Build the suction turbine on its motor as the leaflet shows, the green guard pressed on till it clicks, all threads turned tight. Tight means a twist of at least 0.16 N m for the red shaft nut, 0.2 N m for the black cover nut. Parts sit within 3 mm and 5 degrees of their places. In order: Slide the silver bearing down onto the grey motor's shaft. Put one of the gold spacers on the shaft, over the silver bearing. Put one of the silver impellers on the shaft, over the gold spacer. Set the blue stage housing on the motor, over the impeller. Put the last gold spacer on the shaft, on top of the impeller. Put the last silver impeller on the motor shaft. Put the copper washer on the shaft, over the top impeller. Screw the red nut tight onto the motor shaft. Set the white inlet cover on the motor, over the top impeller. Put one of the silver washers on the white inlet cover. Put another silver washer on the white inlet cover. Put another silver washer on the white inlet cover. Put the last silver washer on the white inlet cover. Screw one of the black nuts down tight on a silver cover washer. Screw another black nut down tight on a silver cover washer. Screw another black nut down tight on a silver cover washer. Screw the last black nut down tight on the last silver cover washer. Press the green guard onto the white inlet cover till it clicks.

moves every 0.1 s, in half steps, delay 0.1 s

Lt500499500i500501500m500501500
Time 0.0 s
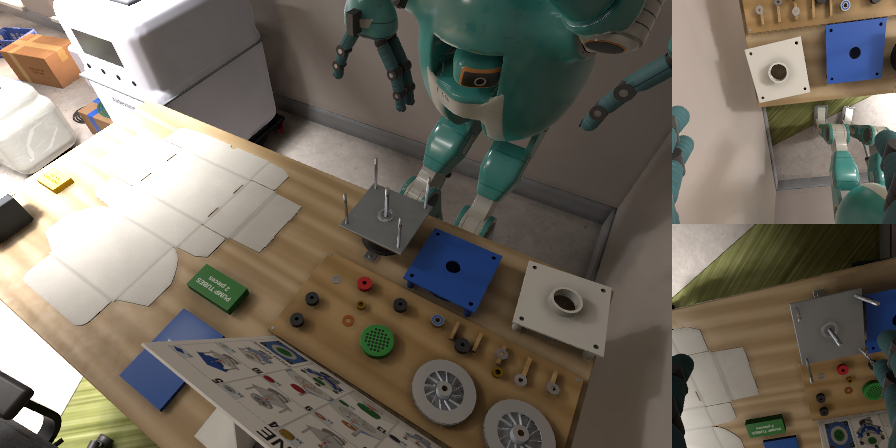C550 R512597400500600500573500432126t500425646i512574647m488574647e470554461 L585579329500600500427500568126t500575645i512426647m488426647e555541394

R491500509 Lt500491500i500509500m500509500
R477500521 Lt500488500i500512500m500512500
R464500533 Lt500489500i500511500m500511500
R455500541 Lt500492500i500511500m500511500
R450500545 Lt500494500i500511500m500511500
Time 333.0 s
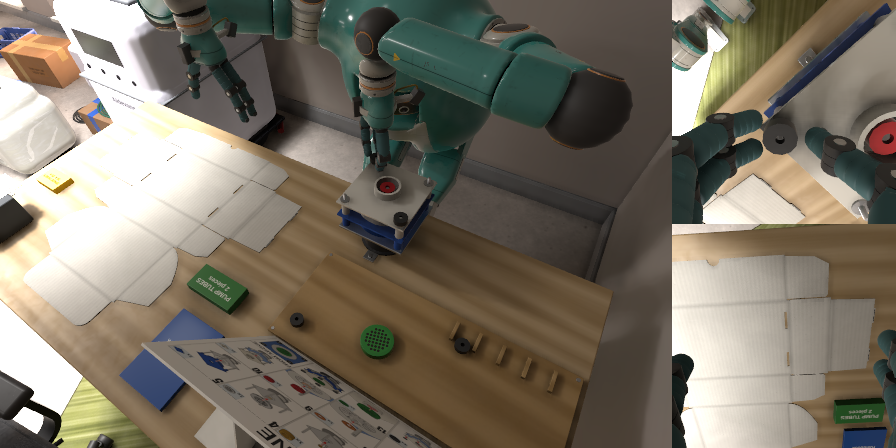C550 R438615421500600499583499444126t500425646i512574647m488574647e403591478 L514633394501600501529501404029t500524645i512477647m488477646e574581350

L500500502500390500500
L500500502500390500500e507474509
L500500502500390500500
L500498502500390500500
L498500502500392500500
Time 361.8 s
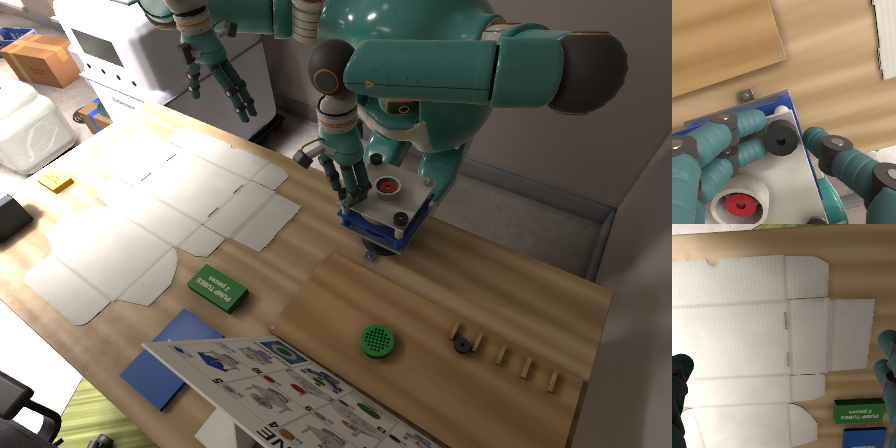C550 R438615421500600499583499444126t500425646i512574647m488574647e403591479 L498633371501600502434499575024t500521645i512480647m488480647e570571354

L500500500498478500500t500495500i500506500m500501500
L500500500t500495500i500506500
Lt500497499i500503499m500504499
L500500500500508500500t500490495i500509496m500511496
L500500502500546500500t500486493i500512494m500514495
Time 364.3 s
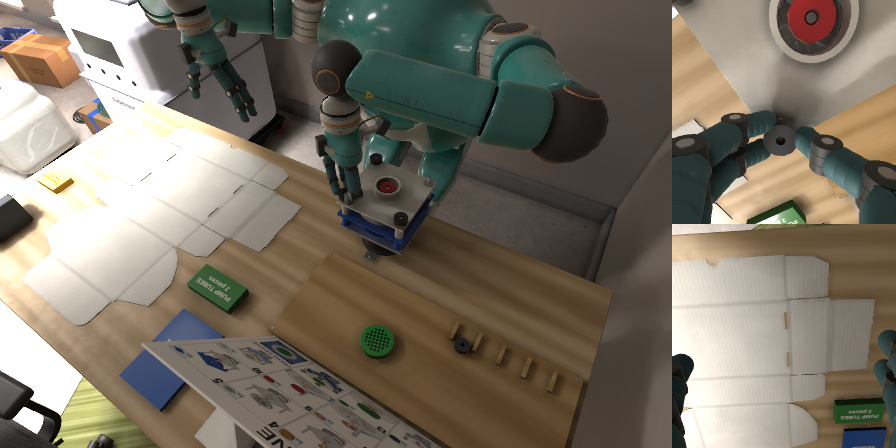C550 R438615421500600499583499444126t500425646i512574647m488574647e403591479 L499633371501600501527501404013t500515645i512486646m488484646e569586349

L496500499500608500500
L496500499500610500500e494508499
L496500501500610500500
L496500501500610502500
L496500501500610502500t500485493i500512495m500512495
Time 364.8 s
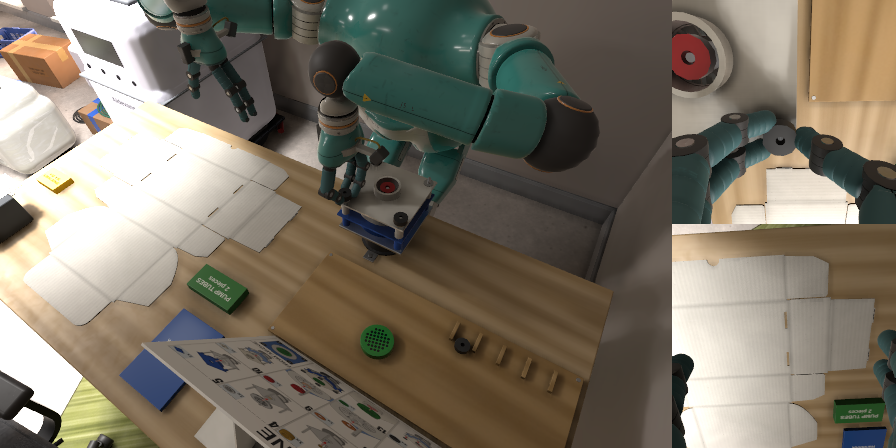C550 R438615421500600499583499444126t500425646i512574647m488574647e403591479 L498634370501600502431502428013t500515645i512486646m488484647e567590349

L496500503498608500500t500495498i500504499m500504499e494510499
L496498503498600500500t500501500i500499500m500499500
L498500500500562500500t500502500i500498500m500498500
L500500500500512500500t500503500i500498500m500498500
L500500500500454500500t500504500i500497500m500497500
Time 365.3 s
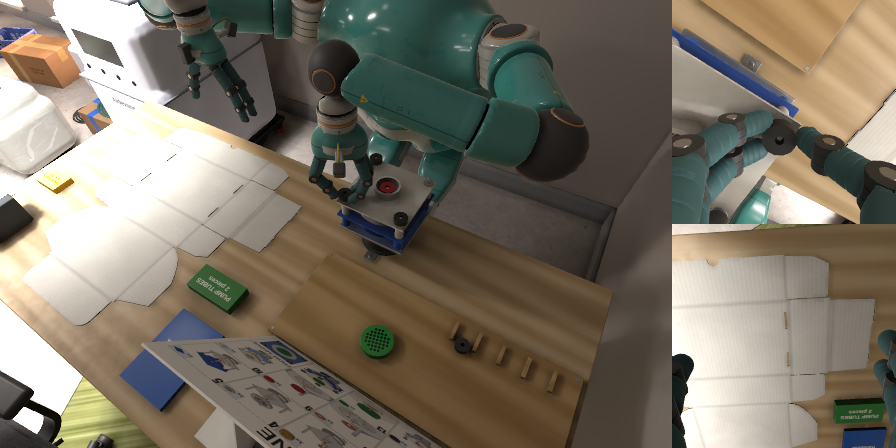C550 R438615421500600499583499444126t500425646i512574647m488574647e403591479 L497633371501600502400501508017t500517645i512484647m488481647e566593348

L500500498500412500500t500506500i500493499m500495499e508488501
L502500498500394500500m500497499
L502500500500390500500i500496500e508486501
Re500500500 L502500500500390500500
L504500499500390500500e508482503
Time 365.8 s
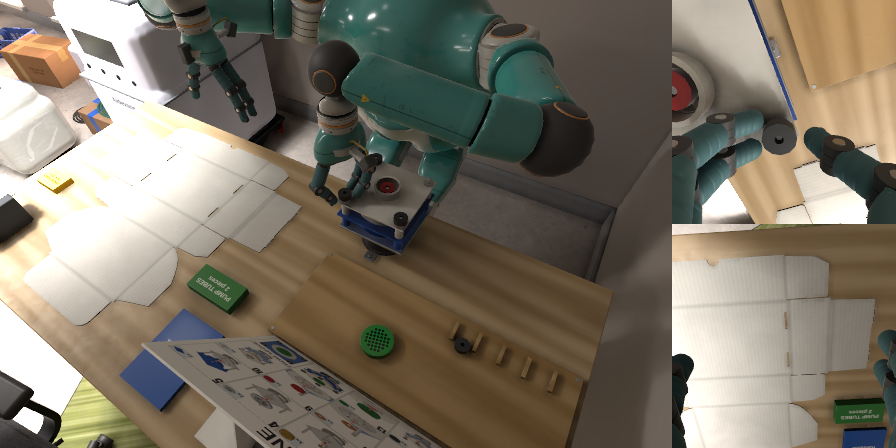C550 R438615421500600499583499444126t500425646i512574647m488574647e403590479 L498633370501600501422502437029t500523645i512477646m488477646e567590349

L504500499500392500500
L502498500500392500500
L502502502502390500500e506484503
L502500502500390502500
L502500502500390500500
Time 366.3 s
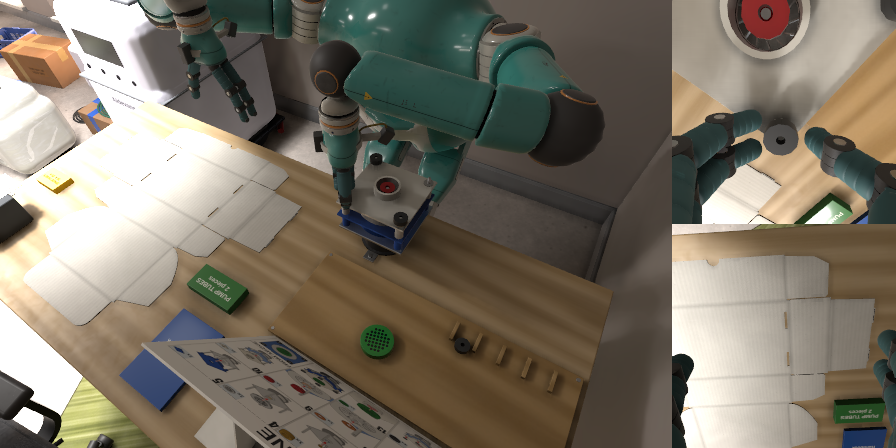C550 R438615421500600499583499444126t500425646i512574647m488574647e403591479 L498633370501600502515501401030t500524645i512476647m488477646e569586349

L502500502500392500500
L500500502500392500500e506484503
L500500502500390500500
L500500502500390500500
L500500502500390500500e503482506
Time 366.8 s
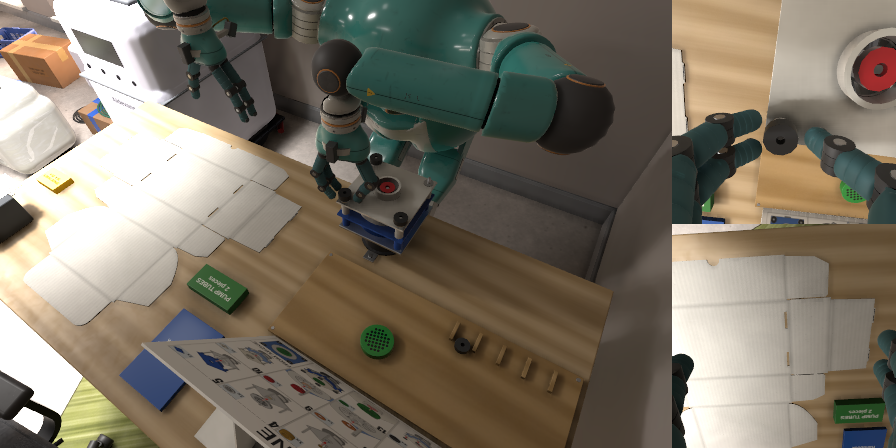C550 R438615421500600499583499444126t500425646i512574647m488574647e403591479 L499633371501600501593500463030t500524645i512476647m488477646e570582350

L500500502500390500500
L498498502500392502500
L498500502500390502500e503482506
L498500502502390500500
L498500500502390500500
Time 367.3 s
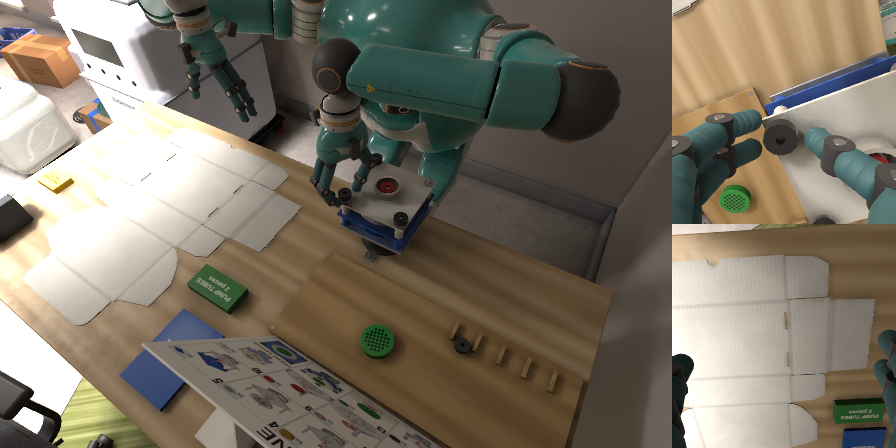C550 R438615421500600499583499444126t500425646i512574647m488574647e403591479 L499633372501600501579499562030t500524645i512476647m488477646e570578352

L498502500500392500500e499484506
L498500500500392500500
L498498500500392500500e499480508
L498500498500390500500
L498500498500390500500t500497501i500505500m500503501
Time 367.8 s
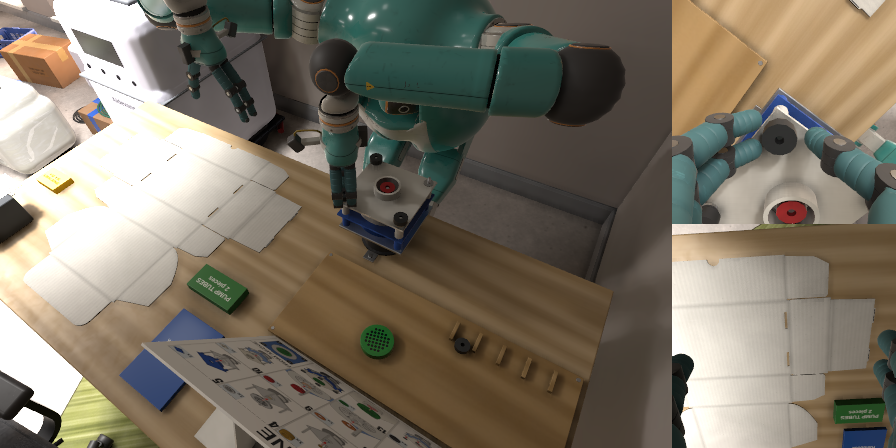C550 R438615421500600499583499444126t500425646i512574647m488574647e403591479 L498633372501600502487498599030t500524645i512476647m488477646e570573353

L498500498500390500500t500496501m500504501e497478510
L498500498500398500500t500495500i500506500m500505500
L500498500500438500500t500494500i500506500m500506500
L500500500500478500500t500494500i500506500m500506500
Lt500495500i500500499m500506500
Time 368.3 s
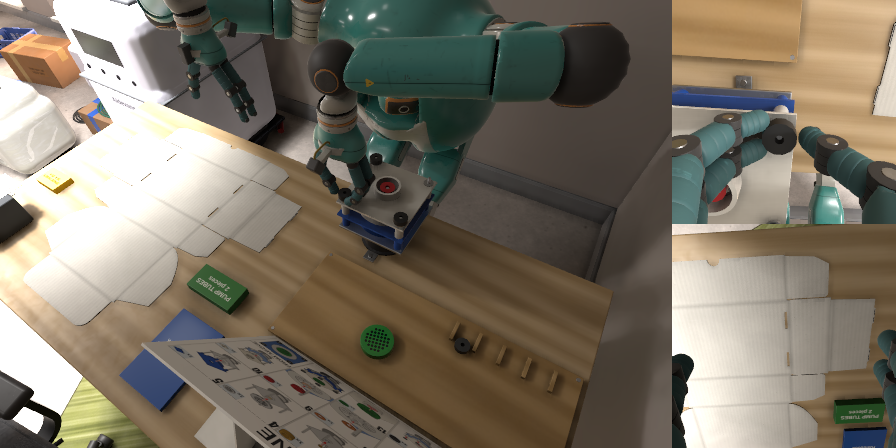C550 R438615421500600499583499444126t500425646i512574647m488574647e403591479 L497633371501600502415500552019t500518646i512482647m488481647e570569355

Lt500496498i500504498m500504498
L500500500500508500500t500488494i500511496m500510496
L500502500500546500500t500485493i500514495m500512495
L502500502500588500500
L502500502500606500500i500512496m500512496e501514494
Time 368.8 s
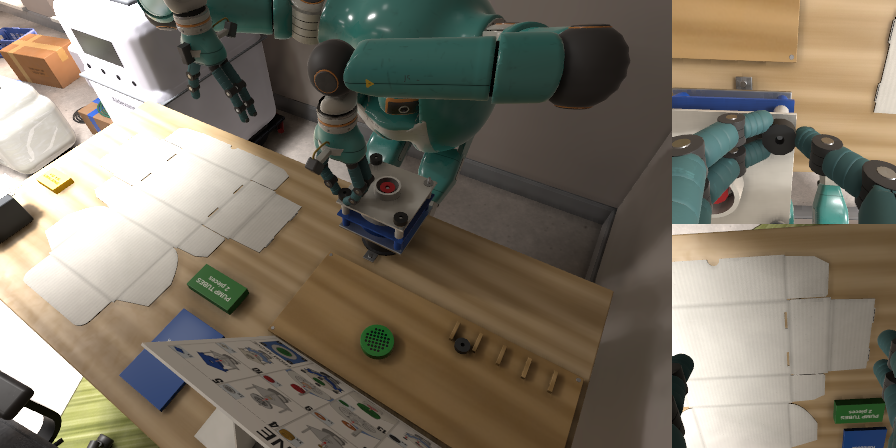C550 R438615421500600499583499444126t500425646i512574647m488574647e403591479 L498634371501600502422500563014t500515645i512484646m488484647e570570355

L502500500500610500500
L502498500500610500500
L502500500500610500500e501514494
L502500500500610500500
L502500498500610500500t500483492i500513495m500513495
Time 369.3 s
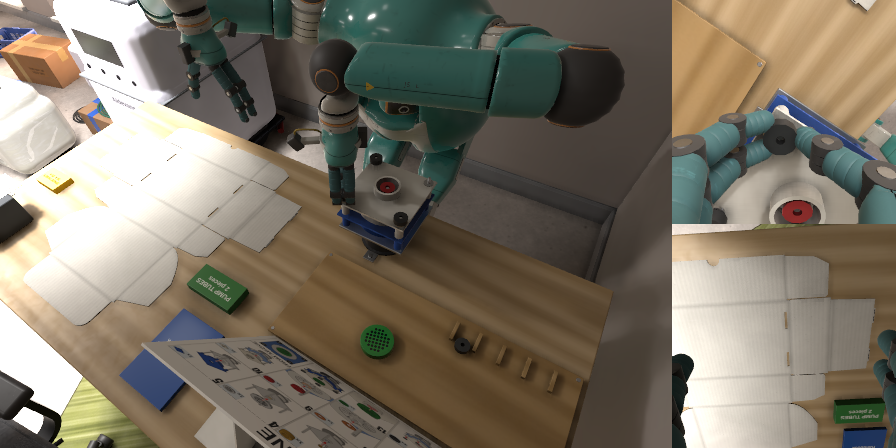C550 R438615421500600499583499444126t500425646i512574647m488574647e403591479 L498634372501600502514498599013t500515645i512485646m488485647e570575353

L502500498500610500500t500485494i500511496m500511496
L502500498500610500500t500484493m500512495e501512496
L501500496500610500500t500482492i500513495m500513495
L499500496500610500500t500480491i500515494m500515494
L499500496500610500500t500482492i500513495m500513495
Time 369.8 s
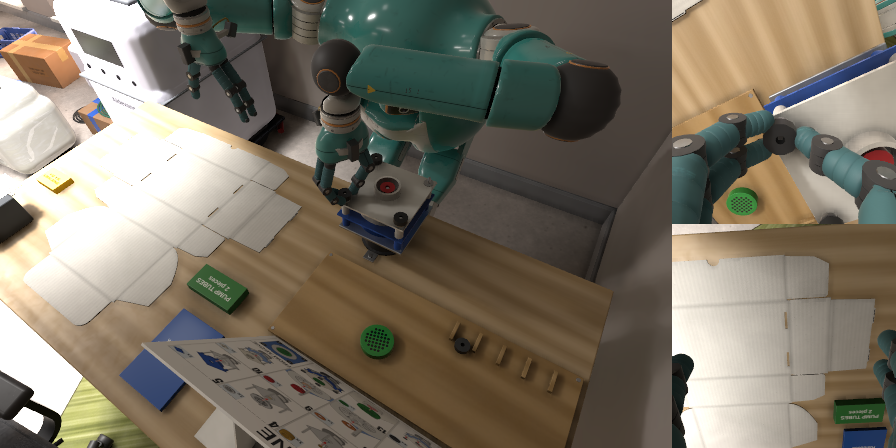C550 R438615421500600499583499444126t500425646i512574647m488574647e403591479 L499634371501600501593499538013t500515645i512485646m488485646e570579351

L499500496500608500500t500480491i500515494m500515494e497512496
L497500496500608500500t500480490i500516494
L497500496500610500500
L497500496500610500500e497514496
L496500499500610500500m500516493
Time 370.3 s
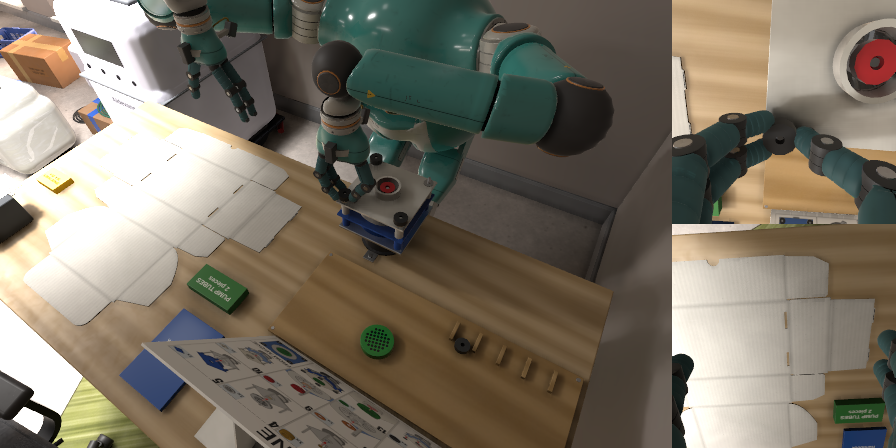C550 R438615421500600499583499444126t500425646i512574647m488574647e403591479 L499634371501600502579500439013t500515645i512485646m488485646e570584350

L496498499498610500500
L496500499498610500500e494508499
L496500499500610500500
L496498501500610500500
L496498501500610500500
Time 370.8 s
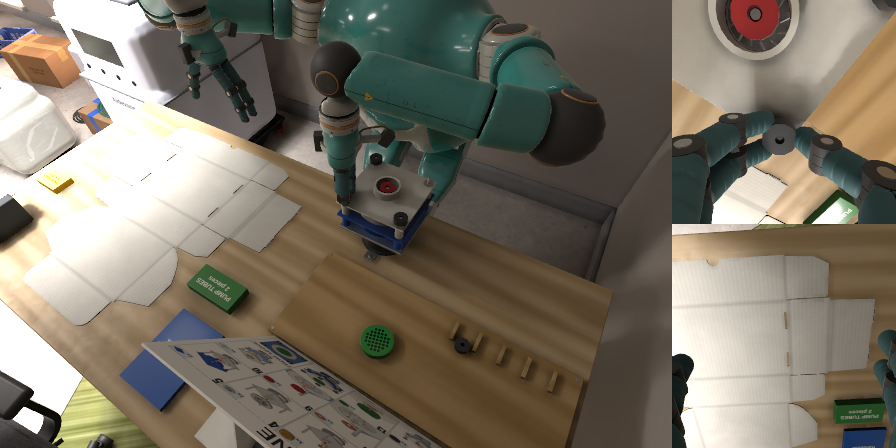C550 R438615421500600499583499444126t500425646i512574647m488574647e403591479 L498634370501600502487502401013t500515645i512485647m488485646e568587349

L496500503500610500500e492510499
L496500503500610500500t500483492i500514494m500514494
L498498502500610502500t500489496i500509497m500509497
L498498502500610502500t500496499i500503499m500503499e496512499
L498500502498602500500t500501500i500499500m500499500
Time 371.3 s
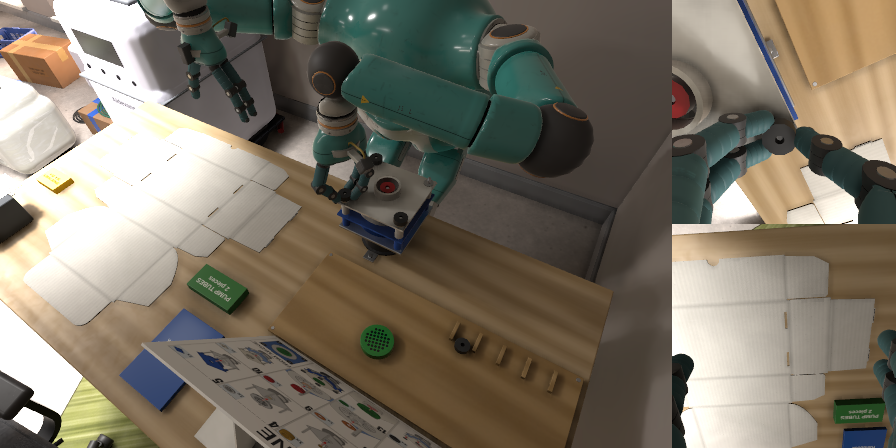C550 R438615421500600499583499444126t500425646i512574647m488574647e403591479 L498634371501600502408502461013t500515645i512485647m488484647e566592348

L498500502498562500500t500502500i500498500m500498500
L500500500500512500500t500503500i500498500m500498500
L500500498500454500500t500504500i500497500m500497500
L500500498500410500500t500506500i500494500m500494500e506488501
L502500498500394500500i500494499m500495499
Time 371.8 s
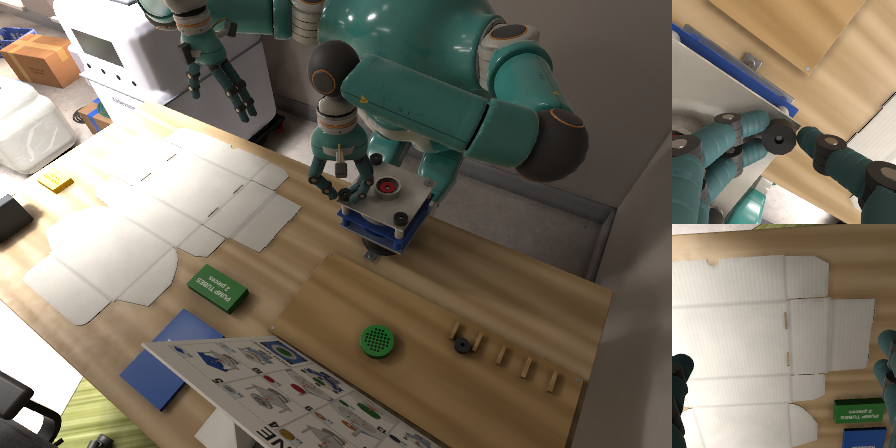C550 R438615421500600499583499444126t500425646i512574647m488574647e403591479 L497634371501600501400501493021t500519645i512481647m488481647e566593348

L502500498502392500500m500498500e506482503
L502500498500390500500i500499500
L502500498500390500500t500501500i500501500
L502500500500392500500
L502500500500390500500i500501500e505482503
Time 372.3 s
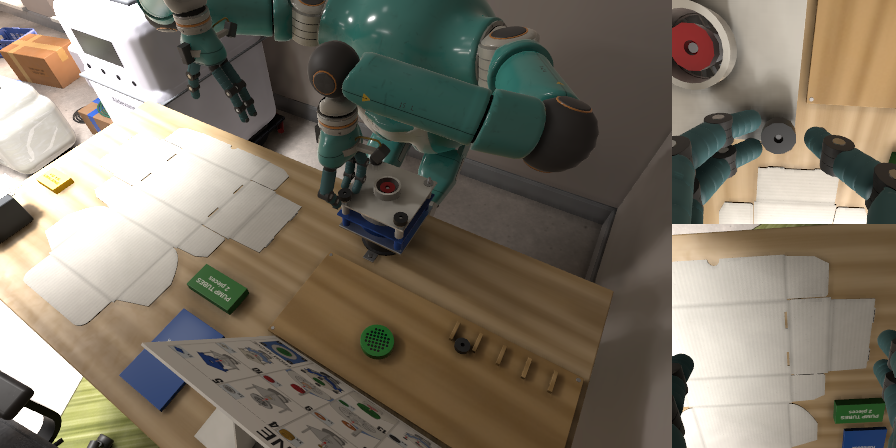C550 R438615421500600499583499444126t500425646i512574647m488574647e403592478 L498634370501600501455502411030t500523645i512476646m488477647e567589349

L502500500500390500500
L502500500500390500500
L502502502500390500500e505484503
L502498502500392502500
L502498502500392502500
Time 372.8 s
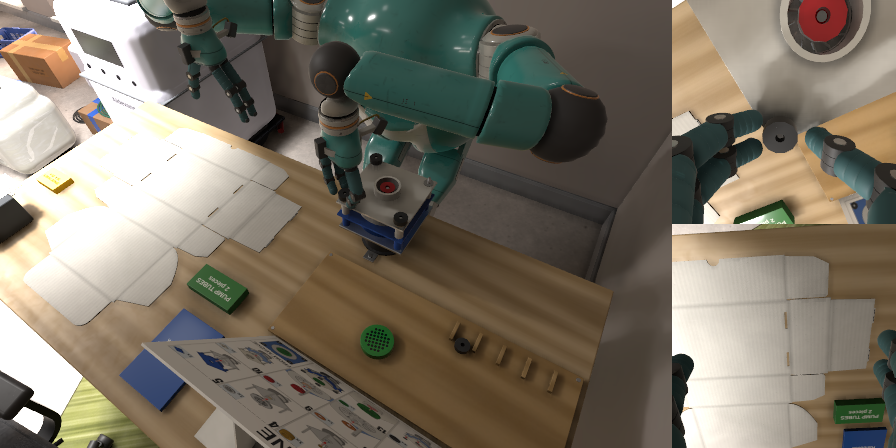C550 R438615421500600499583499444126t500425646i512574647m488574647e403591478 L498634370501600501554500416030t500524646i512477646m488477647e569585350

L502502502502390500500e505486503
L500500502502390500500
L500500502500392500500
L500500502500392500500e503482506
L500500502500390500500
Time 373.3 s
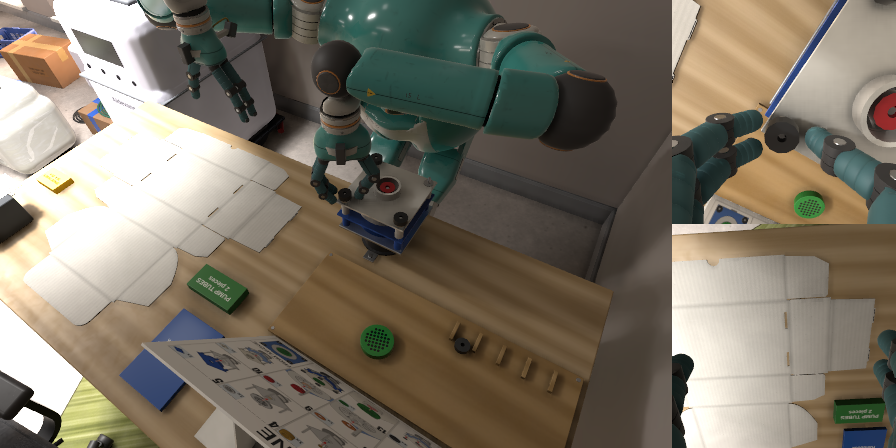C550 R438615421500600499583499444126t500425646i512574647m488574647e403591479 L499634371501600502600499504030t500524646i512477646m488477647e570581350

L498500502500390500500
L498500502500390500500e503482506
L498500502500390500500
L498498502500392500500
L498500500500392500500e501484506
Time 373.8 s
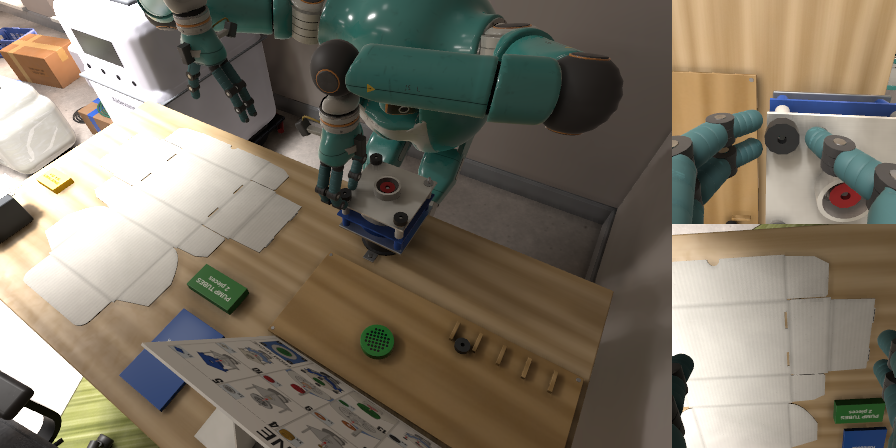C550 R438615421500600499583499444126t500425646i512574647m488574647e403591479 L498634371501600501547498588030t500524646i512477646m488477647e570576352

L498500498500390500500
L498500500500390500500
L498500500500392500500t500496500i500504500m500505500e501480508
L498500498500392500500t500495500m500506500
L498500498500398500500t500495500i500505500m500506500
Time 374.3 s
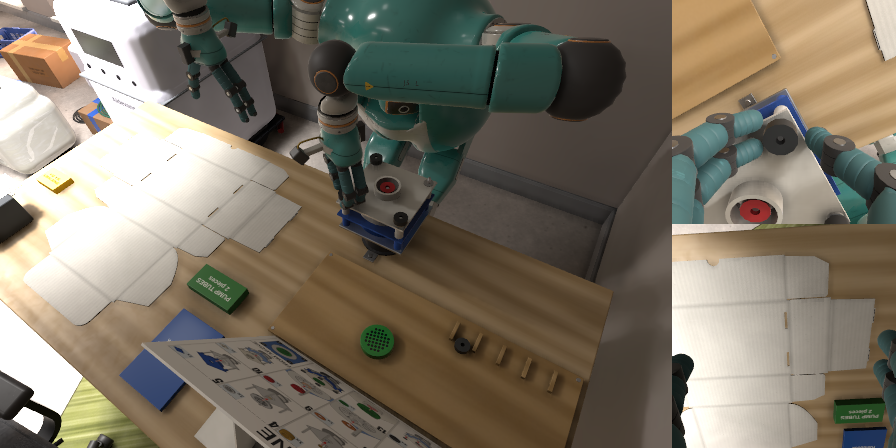C550 R438615421500600499583499444126t500425646i512574647m488574647e403591479 L498634371501600502448499585028t500523645i512478646m488478647e570572354

L500500498500436500500t500495500i500505500m500506500
Lt500495500i500505500m500506499
Lt500499500i500505500m500501499
L498500500500500500500t500496498i500502499m500505498
Lt500488495i500508497m500512496
L500500502500508500500t500481491i500514494m500517493
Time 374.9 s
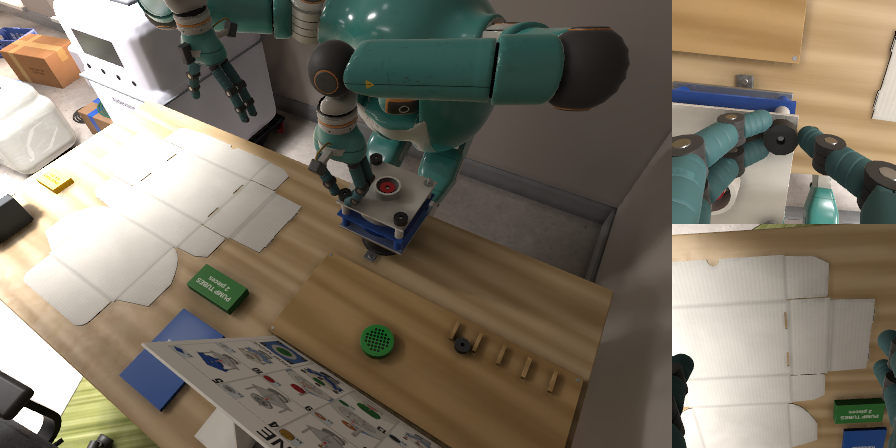C550 R438615421500600499583499444126t500425646i512574647m488574647e403591479 L498634371501600502414500551018t500518646i512483647m488482647e570570355

L500500502500546500500t500482492e504500499
L500500502500588500500
L502498502500606500500m500516494
L502498502500608500500t500482492
L502500502500610500500e503514494
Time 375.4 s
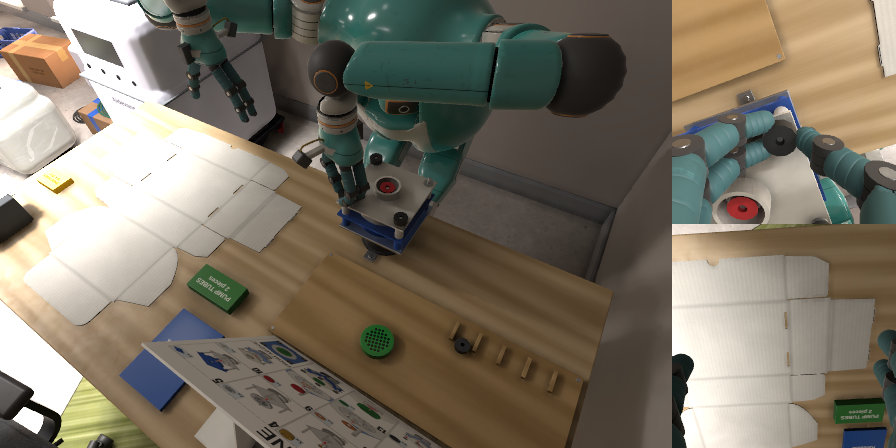C550 R438615421500600499583499444126t500425646i512574647m488574647e403591479 L498634371501600502453499588014t500516645i512485646m488484647e570572354

L502498500500610500500
L502498500500610500500
L502500498500610500500e503516494
L502498498500610500500t500484493i500511496m500514495
L502498498500610500500
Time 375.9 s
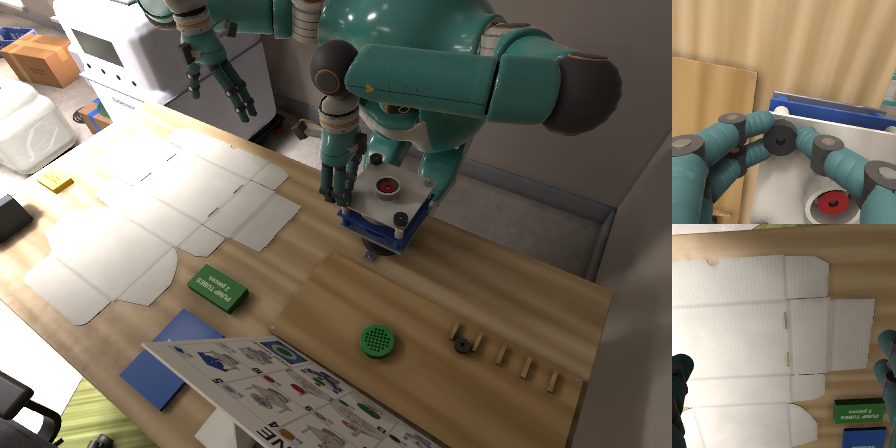C550 R438615421500600499583499444126t500425646i512574647m488574647e403591479 L498634372501600501553498585014t500516645i512485646m488485646e570577352

L502500498500610500500t500481492i500513495m500515494e501512496
L500500498500608500500
L499498496500610500500
L499498496500610500500
L499500496500610500500t500480490i500515494m500516493e497514496
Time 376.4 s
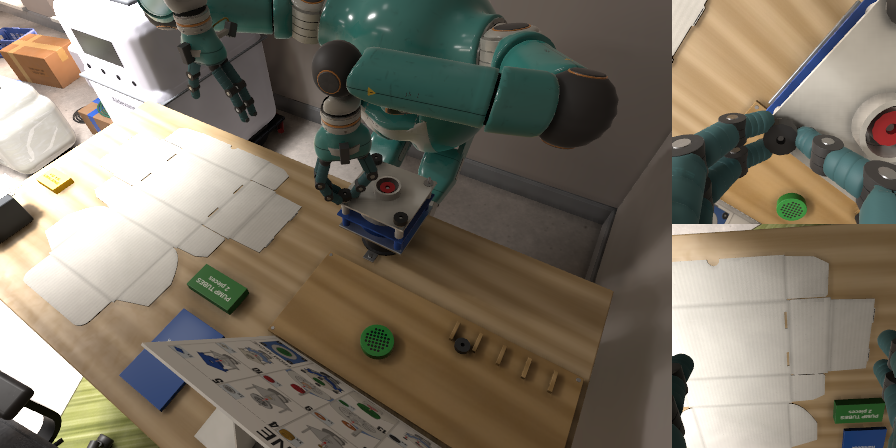C550 R438615421500600499583499444126t500425646i512574647m488574647e403591479 L499634371501600501600499497013t500516645i512485646m488485647e570582350

L498500498500610500500t500480491
L498498498500610500500
L498498498500610500500e494508499
L498498498498610500500
L496498499498610500500
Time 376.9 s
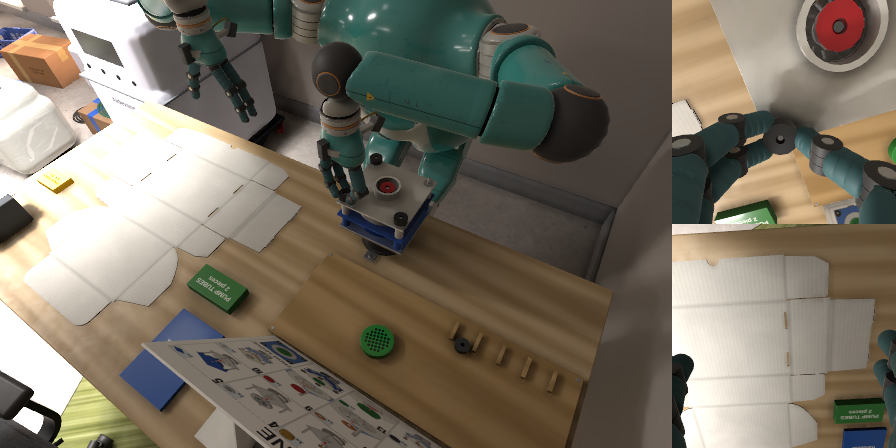C550 R438615421500600499583499444126t500425646i512574647m488574647e403591479 L499634370501600502548501412013t500515645i512485646m488485646e569586349

L496498499500610500500
L496498499500610500500e496508499
L496500501500610500500
L498498500500610500500
L498498500500610500500
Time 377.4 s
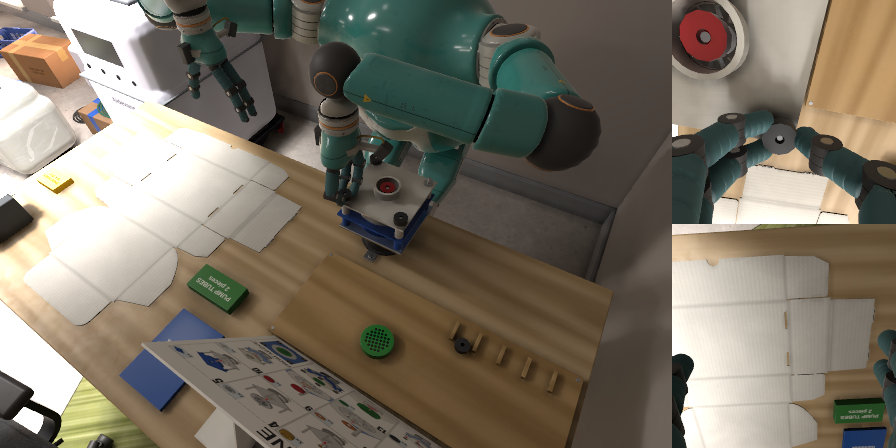C550 R438615421500600499583499444126t500425646i512574647m488574647e403591479 L498634370501600502448502415013t500515645i512485646m488485646e567589349

L498498502498608500500t500486493i500512495m500513495e494510499
L498498502498608500500t500495498i500504499m500504499
L498498502500602500500t500501500i500499500m500499500
L498500500500562500500t500502500i500498500m500498500
L500500500500512500500t500503500i500497500m500497500
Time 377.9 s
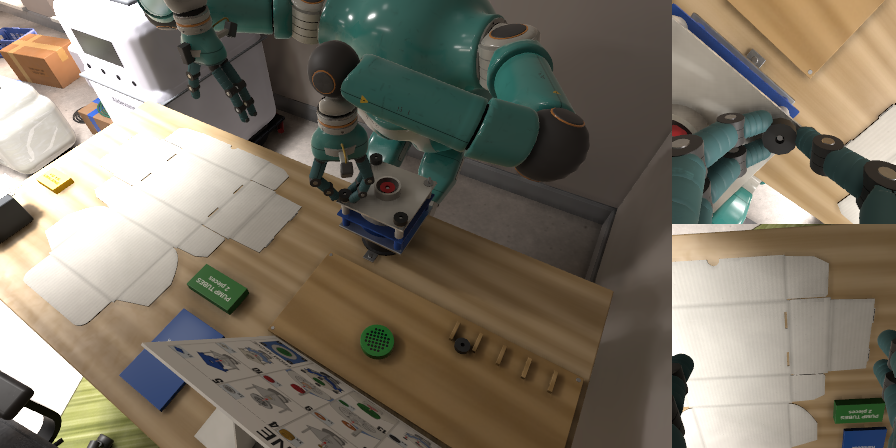C550 R438615421500600499583499444126t500425646i512574647m488574647e403591479 L498634371501600501400501499016t500516645i512483647m488484647e566593348

L500500498500454500500t500504500i500497500m500497500e506488501
L500500498500412500500t500506500i500495500m500494499
L502500498500394500500m500496499
L502502498502390500500e510490501
L502500498500390500500i500499500
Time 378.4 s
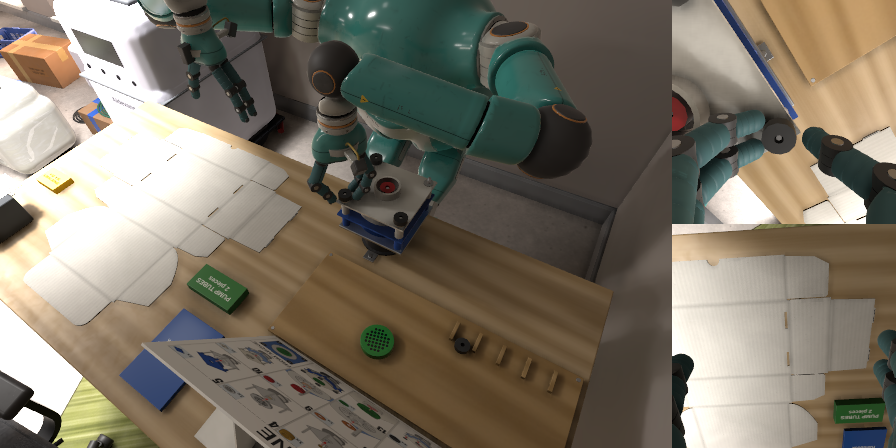C550 R438615421500600499583499444126t500425646i512574647m488574647e403590479 L498634371501600501411501454028t500523645i512478647m488478646e566592348

L502500500500392500500
L502498500500392500500e510480503
L504500499500390500500
L502500500500390500500
L502500502500392500500
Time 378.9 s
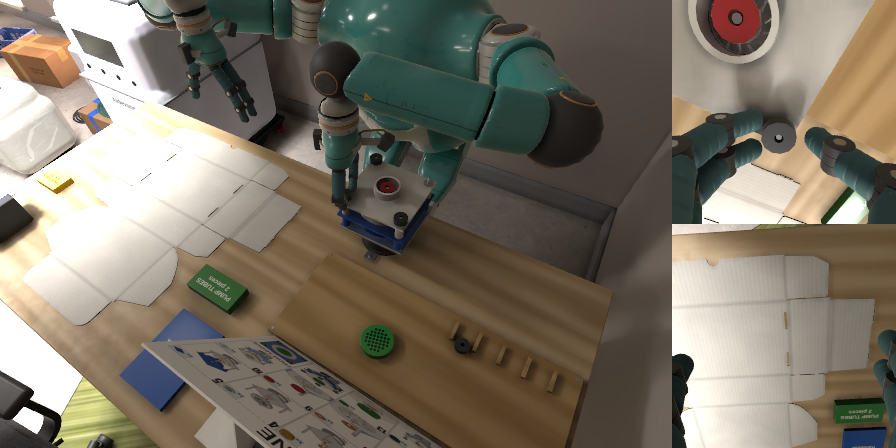C550 R438615421500600499583499444126t500425646i512574647m488574647e403591479 L498634370501600501495501400029t500524645i512477647m488477646e568587349

L502500502500390500500e506484503
L502500502500390500500
L502500502500392500500
L500500502500392500500e506484503
L500500502500390500500
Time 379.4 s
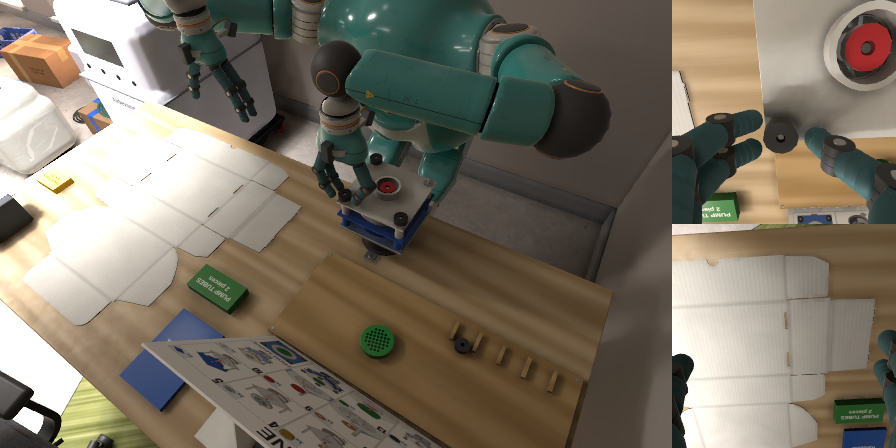C550 R438615421500600499583499444126t500425646i512574647m488574647e403591479 L499634371501600501583500445029t500524645i512477647m488477646e569584350

L500498502500390502500
L500500502500390502500e505482505
L498500502500392500500
L498500502502390500500
L498500502500390500500e501482506
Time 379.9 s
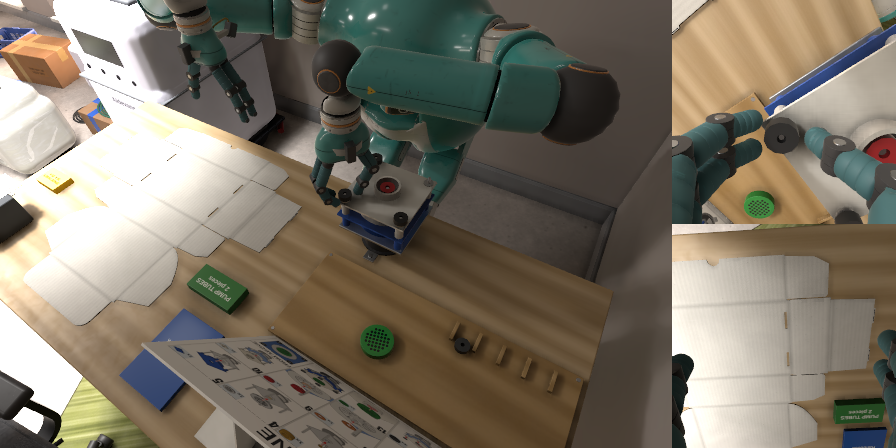C550 R438615421500600499583499444126t500425646i512574647m488574647e403591479 L499634371501600501590499544029t500524645i512477647m488477646e570579351

L498500500500390500500
L498500502500392500500
L498500500500392500500e501484506
L498500500500390500500
L498500498500390500500e501480508
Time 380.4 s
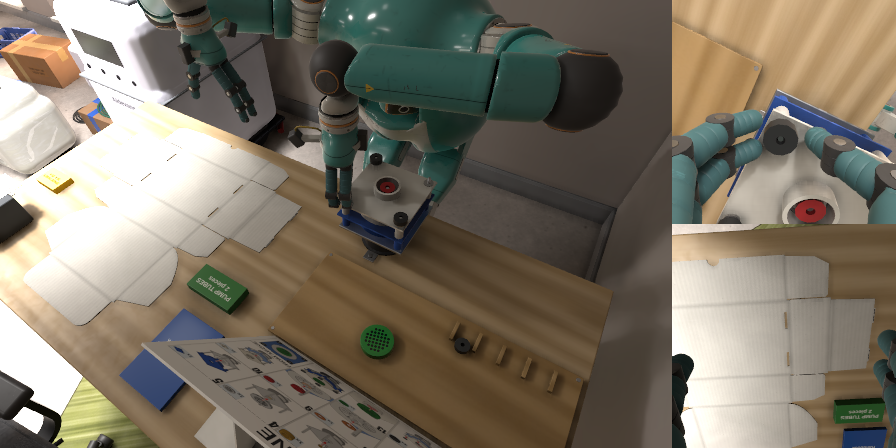C550 R438615421500600499583499444126t500425646i512574647m488574647e403591479 L498634371501600502508498600029t500524645i512477647m488477646e570575353

L498500498500390500500t500497500i500504500m500503500
L498500498500390500500t500496500i500505500m500504500
L498500498500400500500i500505500e501482508
L500498500500438500500t500496500i500505500m500504500
L500498500500478500500t500496500i500505500m500504500
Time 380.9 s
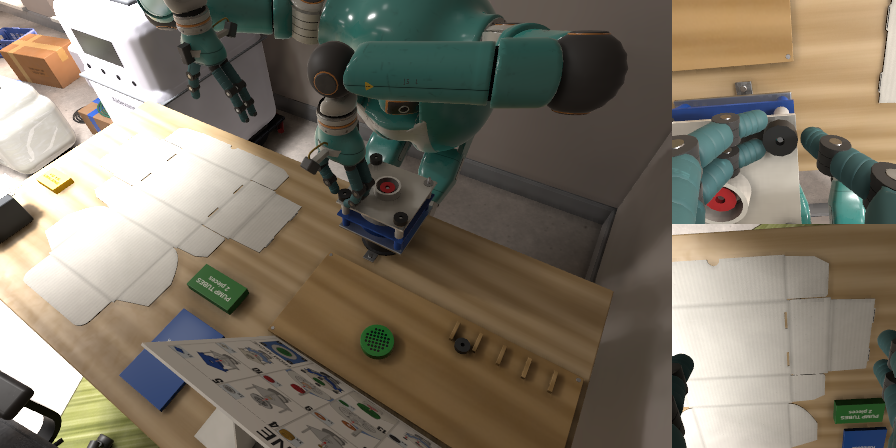C550 R438615421500600499583499444126t500425646i512574647m488574647e403591479 L498634371501600502419500559022t500520645i512481647m488480646e570570355

L500500500t500496501i500501500m500504501
Lt500500501i500501499m500500501
L500500500498508500500t500492497i500508497m500506498
L500502500500542500500t500482491i500516494m500514494
L500502502500580500500t500473485i500523490m500522490
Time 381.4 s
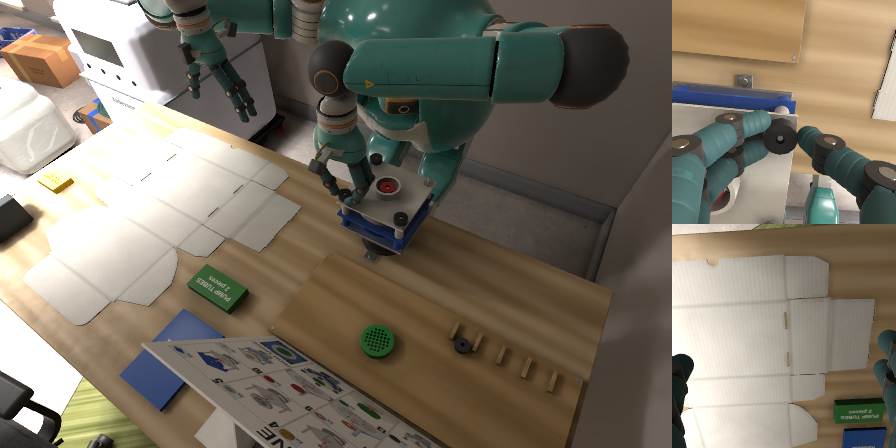C550 R438615421500600499583499444126t500425646i512574647m488574647e403591479 L498634371501600501415500552017t500517646i512483647m488482647e570570355

L502500502500598500500
L502498502500600500500t500473486i500521491m500522491e503514494
L502498502500600500500m500522490
L504498499500602500500
L504498499500602500500e505510495
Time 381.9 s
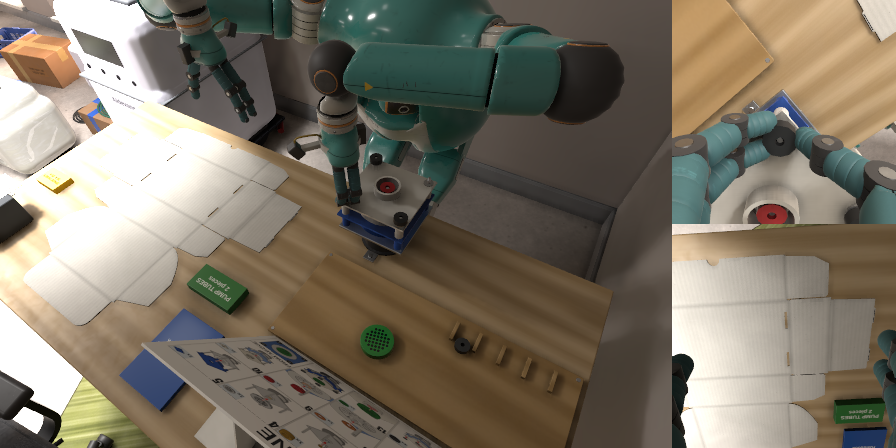C550 R438615421500600499583499444126t500425646i512574647m488574647e403591479 L498634372501600501485499599013t500515645i512487646m488484646e570574353

L504498497500600500500
L504498497500600500500
L503498495500600500500
L501498496500600500500e501512496
L501498496500600500500
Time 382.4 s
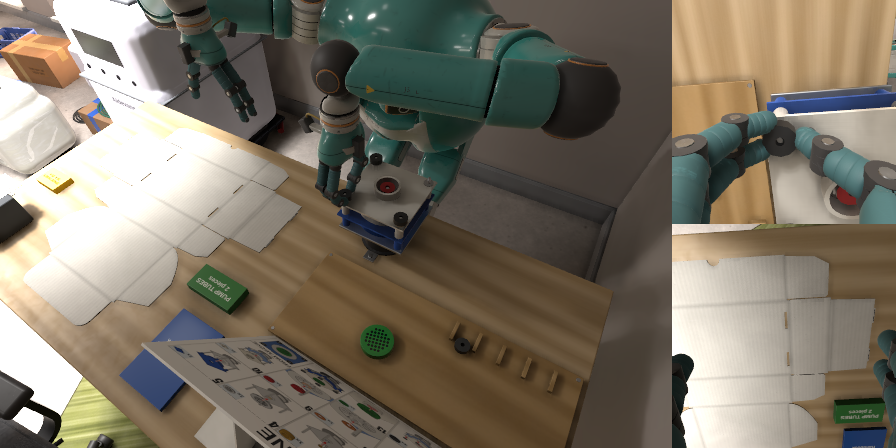C550 R438615421500600499583499444126t500425646i512574647m488574647e403591479 L498634372501600502572498569013t500515645i512487646m488484646e570579351

L501498494500602500500
L499498494500602500500e499512496
L499498494500600500500
L497498494500600500500
L497498494498600500500e499512496
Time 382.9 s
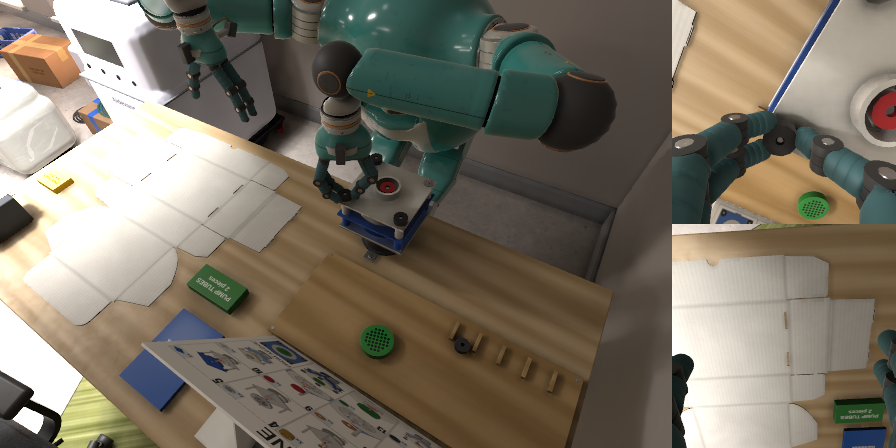C550 R438615421500600499583499444126t500425646i512574647m488574647e403591479 L499634371501600502598499480013t500515645i512487646m488484646e570582350

L497498496498600500500
L497498496500600500500
L495498497500602500500e496508499
L496498499500602500500t500477488i500519492m500518492
L496498499500600500500t500474486i500522490m500520491
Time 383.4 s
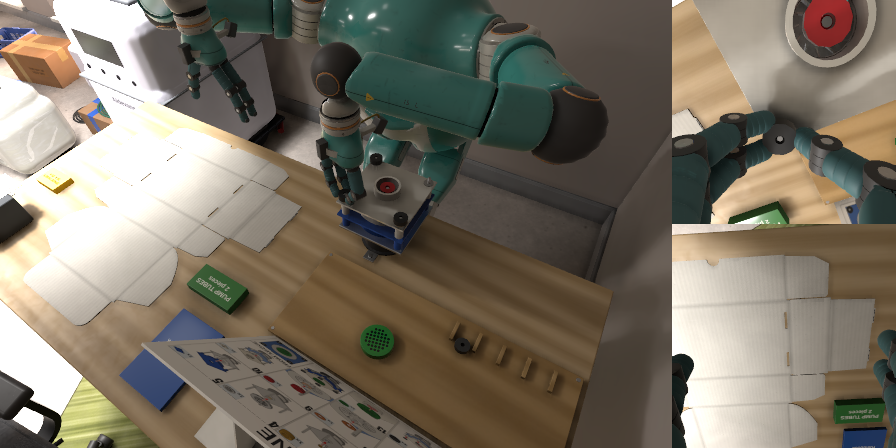C550 R438615421500600499583499444126t500425646i512574647m488574647e403591479 L499634370501600502540501408012t500515644i512486646m488485646e569586349

L496498499500600502500t500476487i500520491m500518492
L498498500498594502500i500521491m500519492
L498498500498560500500t500475486i500523490m500519491e496500501
hold
L500498500500504500500i500524489
